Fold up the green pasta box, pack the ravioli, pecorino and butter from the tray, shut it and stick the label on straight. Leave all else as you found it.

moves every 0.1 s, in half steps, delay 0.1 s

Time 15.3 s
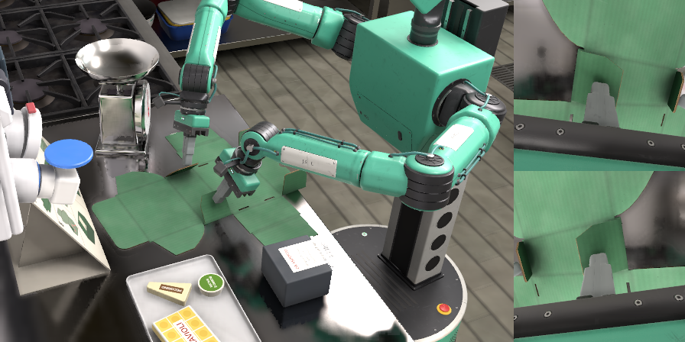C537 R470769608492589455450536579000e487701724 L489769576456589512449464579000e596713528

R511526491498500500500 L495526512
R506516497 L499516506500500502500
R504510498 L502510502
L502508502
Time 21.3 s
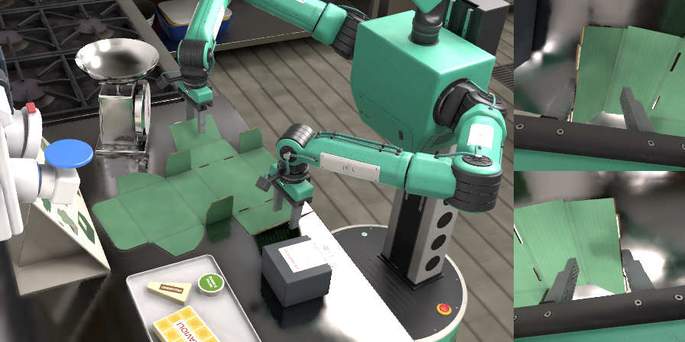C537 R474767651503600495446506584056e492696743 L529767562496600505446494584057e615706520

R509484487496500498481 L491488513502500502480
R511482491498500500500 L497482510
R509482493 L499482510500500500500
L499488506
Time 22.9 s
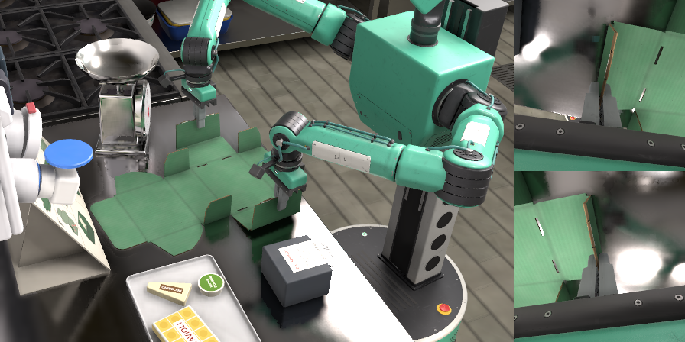C537 R475764647503600495446506584002e492694740 L527763565497600505446494584002e612704522

R509468489 L495468512500500500500
R514454481500500502500 L490454519498500498500e481472516
R518448475502500502500e506470472 L486448527498500498500
R525446464502500502500e507466460 L481448536496500498500
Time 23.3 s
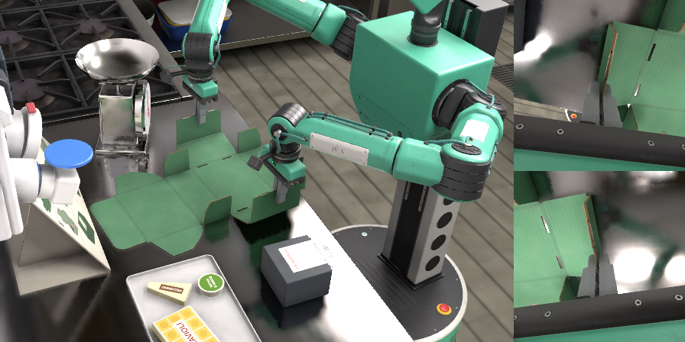C537 R476758645502600497447503584002e492691738 L526758567498600503447496584002e610700524

R530450456502500502500e506470452 L476452542496500498500
R535458447e505474444 L469458552
R537466441 L465468559
R539480441498500500500 L465482559
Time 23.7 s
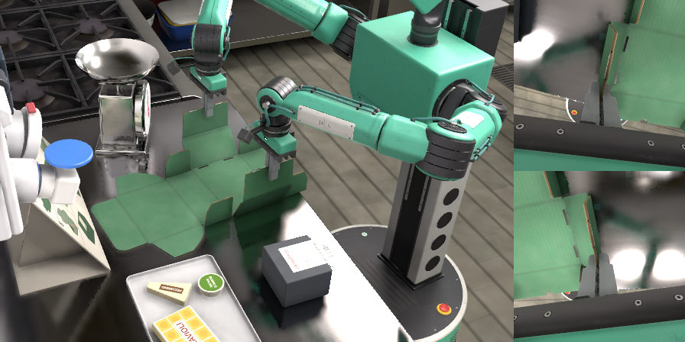C537 R482748636500600500447499585002e494683729 L520747575500600499447500585002e601694531

R537492445 L469492556
R528500458 L478500540
R516508479 L490502519
R493508515 L511498485e511500491
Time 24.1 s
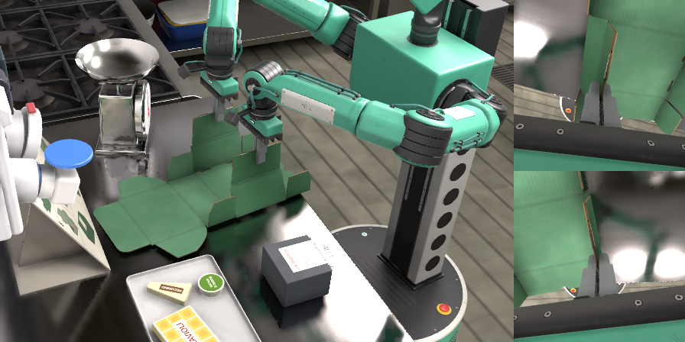C537 R489744626499600501446499584002e495681718 L513745586500600499446501584002e592692538

R472510550 L530498452e539502471
R462520567e493518562 L542508435e552514460
R462524565498500500523e495520558 L544520438500498500523e550520460
R476514540 L530518460
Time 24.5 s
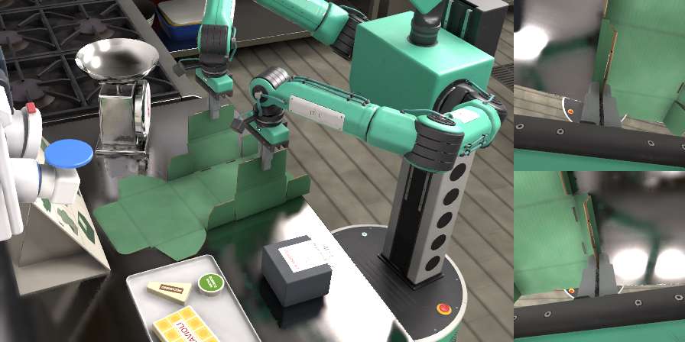C537 R484747633500600499446501584002e494683726 L518746578499600500447499585002e599693532

R493504515
L502498498500500500500
R502494502502500500505 L502496500500500500503
R500470504500500500500 L504480498
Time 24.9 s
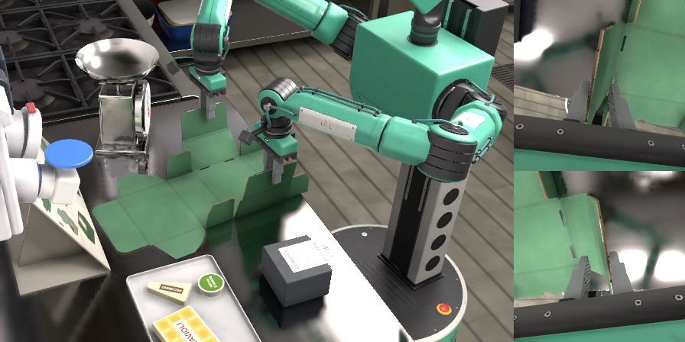C537 R481749638500600499446501584025e494684731 L521749573500600500446499584025e604695529

R498446504498502500505 L504460498500500500506
R490434501498510500500 L508440499500500502500
R481440492496518500500 L516434501500500504500
R471462481496526502500e506484480 L535456517495500508500e526474498
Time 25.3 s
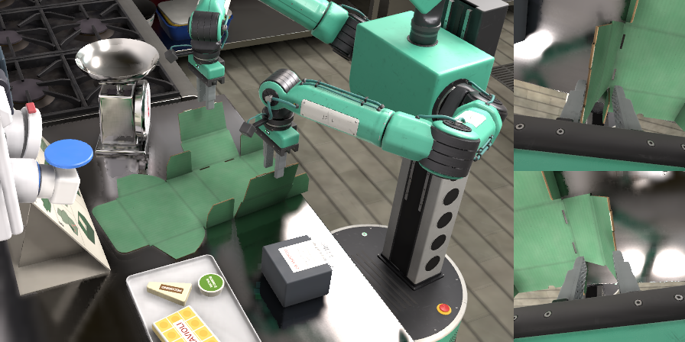C537 R479740639500600498449502586035e495682732 L522741573499600500446499584034e605692529

R468486473494534503500e502488472 L553482537491500513500e535476493
R468496471494536503500 L562498548488500517500e537482491
R466498473494536501500 L562502552488500517500e531484495
R466498473494536501500 L556506553489500515500e520482500
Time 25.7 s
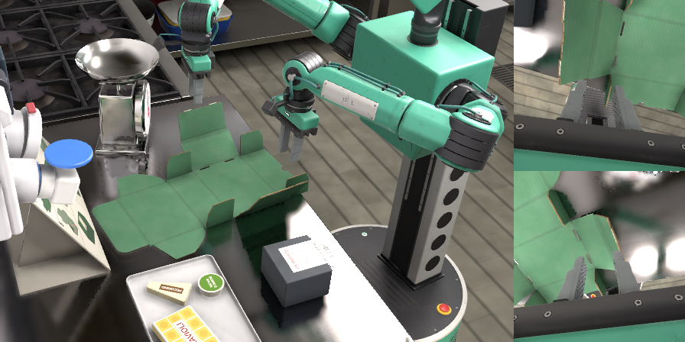C537 R472735634498600494470505595035e496679728 L532736579490599495446499584034e612687528

R468500471494536503500 L549510558491500513497e507482507
R470500471492536503500 L536516565493500511497
R472502473492536503497 L522524572495500508500
R472506473494536501500 L508528575
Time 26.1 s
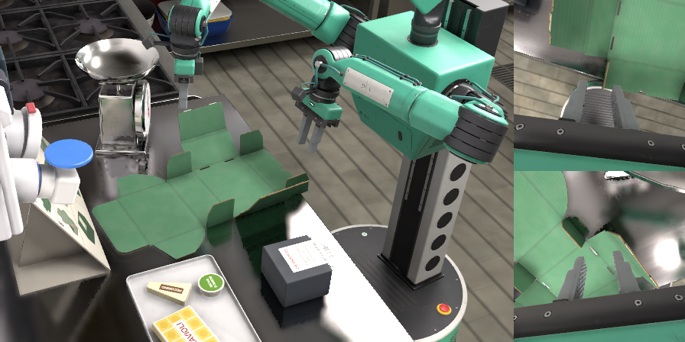C537 R465735627495599490497509600035e496679722 L542738592479597487446500584031e614682530

R474512474494536501497 L495532576500500500495
R480516472492536503500 L492532574
R482516474492536503496e500500472 L494532574500500500497e436494545
R486516475492536503500 L494532574e438494549
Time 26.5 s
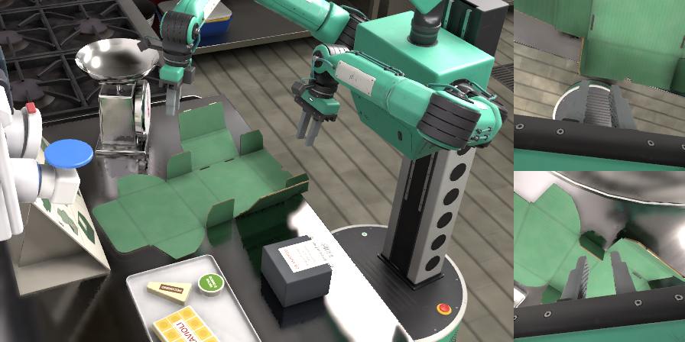C537 R459738621491599487524514596029e495680717 L541745608478597486446500584026e602680538

R488518473494536503496 L492532574500500502496e435498553
R488522473494536501500 L488532573e437502553
R486524473492536501496 L482530571498500504495
R486524475492536503500 L474530568495500510500
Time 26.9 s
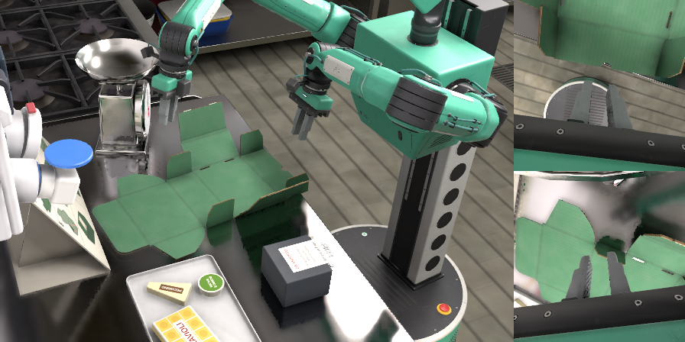C537 R456742615486598486549519585021e496679711 L539753624478596485446500584019e588679550

R490524475494534503496 L470528570493498513495
R490524473494534501500 L464526565491498515500
R490528473492536501495 L461526561490498517500
R490544477492534503500 L461524557490498517500e459498581
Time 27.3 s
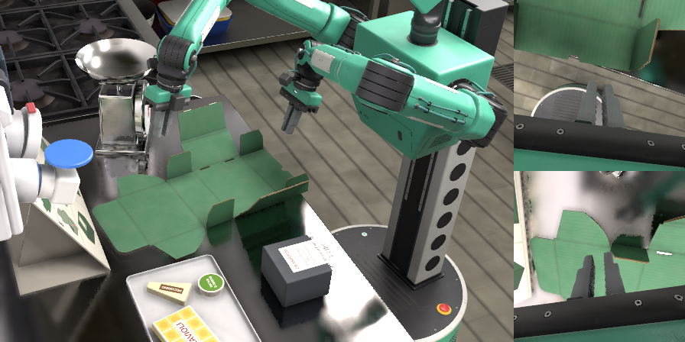C537 R453748609481597485569524568013e496681704 L532759638470593479445501583008e574679566

R494558479494528503494 L463520551491498515492
R501558490498516502500 L470514540493498513500
R504548498 L479510528495500510500
R506526499 L493504513497500506500
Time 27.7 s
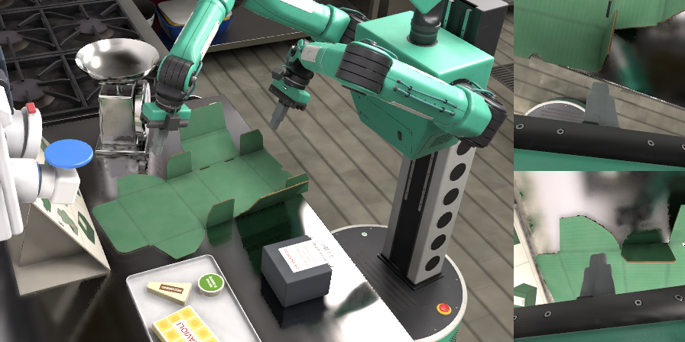C537 R451759606477596485581527552000e495684699 L523764649461588473443500582000e567679583

R504506498
hold
L502498500
L502500498
